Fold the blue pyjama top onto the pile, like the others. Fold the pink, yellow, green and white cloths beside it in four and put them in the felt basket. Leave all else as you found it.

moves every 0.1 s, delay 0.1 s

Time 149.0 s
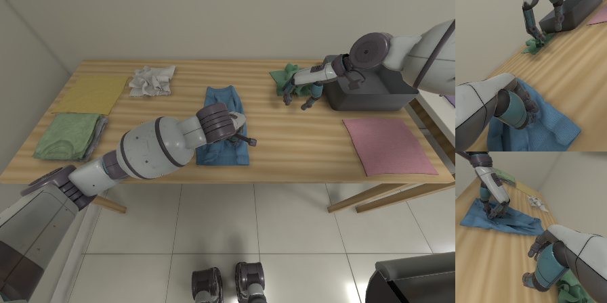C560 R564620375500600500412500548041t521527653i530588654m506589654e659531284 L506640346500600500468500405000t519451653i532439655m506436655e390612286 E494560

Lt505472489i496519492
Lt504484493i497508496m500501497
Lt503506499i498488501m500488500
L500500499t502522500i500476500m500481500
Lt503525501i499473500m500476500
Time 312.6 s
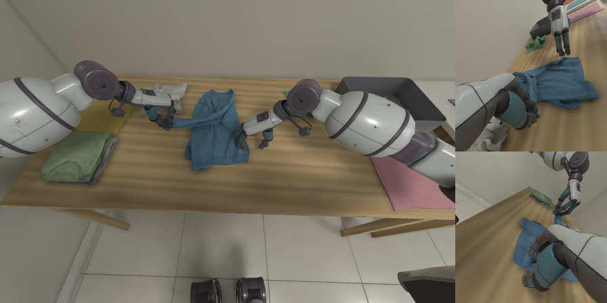C557 R523636346500600500400500505045t521526653i530590655m506591655e641589286 L441625364500600500420500440000t520454654i532438655m506439655e345573264 E495557

R496505500500500503500
R494508501500500504500
R494510501500500504500
R495512500501500504500
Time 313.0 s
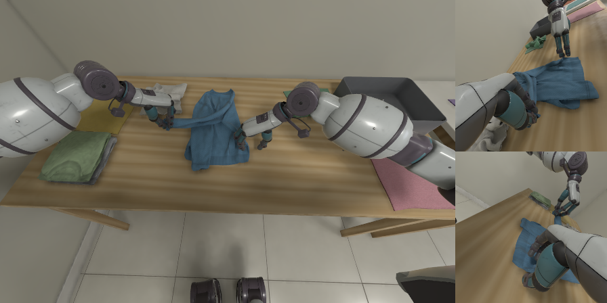C557 R521638346497600500400497505045t521526653i530590655m506591655e641591285 L441625364500600500420500440000t520454654i532438655m506439655e345573264 E495557

R496513501501500505500
R498513500500500504500
R500513500500500503500
R500510500
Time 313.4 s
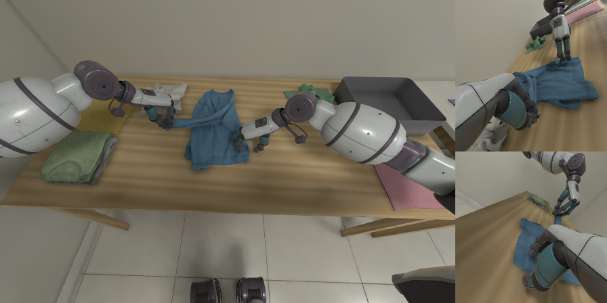C557 R519644346491600500401491505045t521526653i530590655m506591655e641594283 L441625364500600500420500440000t520454654i532438655m506439655e345573264 E495557

R500508500
hold
R500503500
hold
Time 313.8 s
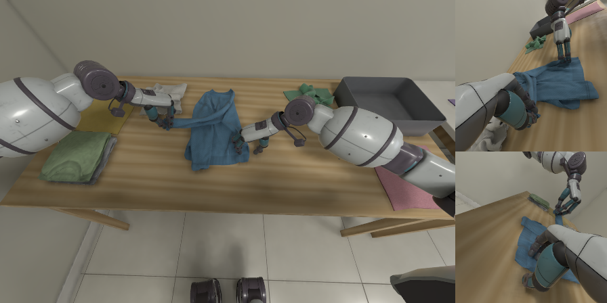C557 R519646347490599500401490505045t521526653i530590655m506591655e640595282 L441625364500600500420500440000t520454654i532438655m506439655e345573264 E495557

hold
R499503500t500504500i500496500m500496500
Rt500505500i500495500m500495500
R498503500i500495500m500495500
R497503500t500506500i500495500m500495500
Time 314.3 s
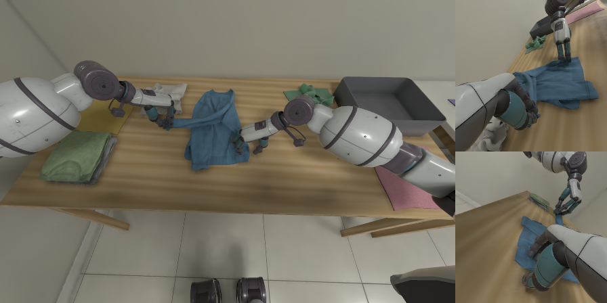C557 R519646347490600500401490505040t521527653i530587655m506587655e640595282 L441625364500600500420500440000t520454654i532438655m506439655e345573264 E495557

R497503500t500505500i500495500m500495500
R498503500t500505500i500495500m500495500
R498503500t500506500i500495500m500495500
R498503500t500506500i500495500m500495500
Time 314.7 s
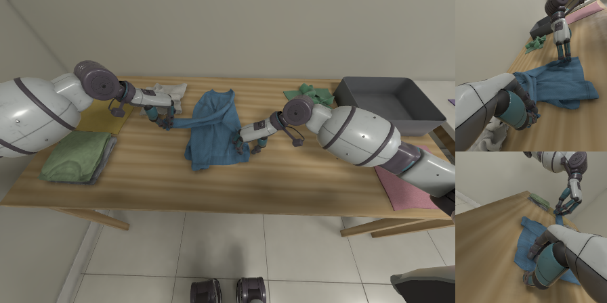C557 R518646346490600500401490505030t521530654i530581655m506581655e640595282 L441625364500600500420500440000t520454654i532438655m506439655e345573264 E495557

R498503500t500506500i500494500m500495500
R498503500t500507500i500494500m500495500
R497503500t500507500i500494500m500495500
Rt500507500i500494500m500495500
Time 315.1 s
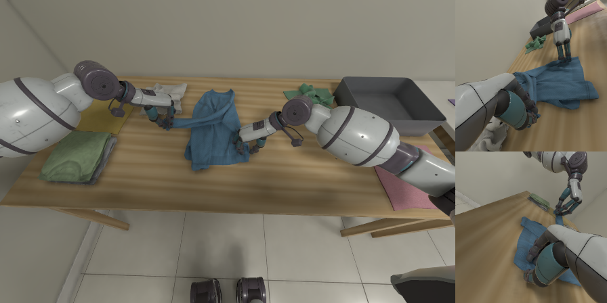C557 R517646346490600500401490505019t521536654i530574655m506575655e639596283 L441625364500600500420500440000t520454654i532438655m506439655e345573264 E495557

R498503500t500508499i500494500m500495500
R498503500t500508499i500494500m500495500
R497503500t500508499i500493499m500494499
R497503500i500493500m500494500
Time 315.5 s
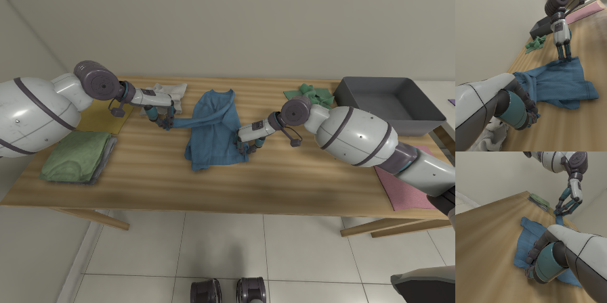C557 R516647346490599500401490505004t521543653i530567655m506569655e639596283 L441625364500600500420500440000t520454654i532438655m506439655e345573264 E495557

Rt500505500i500494499m500495500
R498502500t500505500m500495500
Rt501506499
Rt501508499
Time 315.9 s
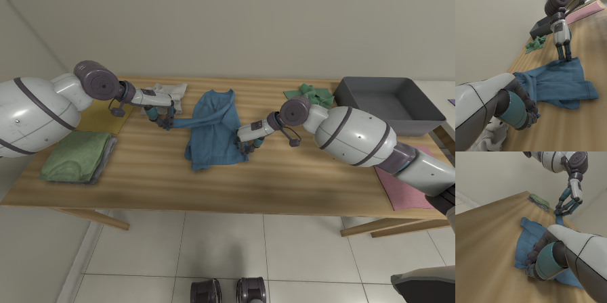C557 R515646347490599500401490505000t521546654i530562655m506563655e638596283 L441625364500600500420500440000t520454654i532438655m506439655e345573264 E495557

Rt501506499i500499500m500499500
Rt502514496i499492497m500496498
Rt503525491i498484494m501492496
Rt504533486i498479491m501489494
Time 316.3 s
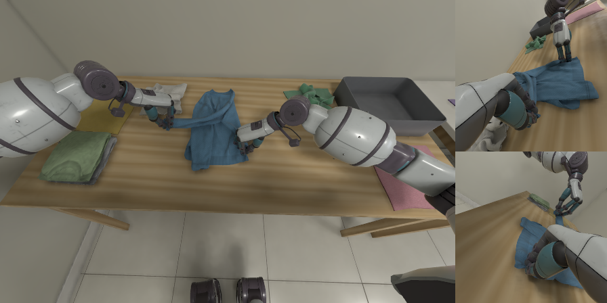C557 R515647347490599500401490505000t521548654i530560654m506562655e638597283 L441625364500600500420500440000t520454654i532438655m506439655e345573264 E495557

hold
hold
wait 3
R499499500500500498500
R498496500500500496500
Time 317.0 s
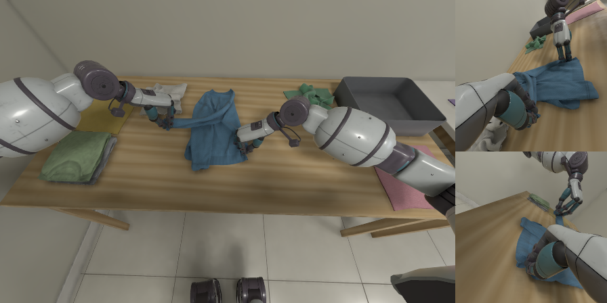C557 R515647346490599500401490505000t521549654i531559654m506562655e638597283 L441625364500600500420500440000t520454654i532438655m506439655e345573264 E495557

R496492500499500494500
R495489500499500492500
R494488500500500490500
R492488500500500490500
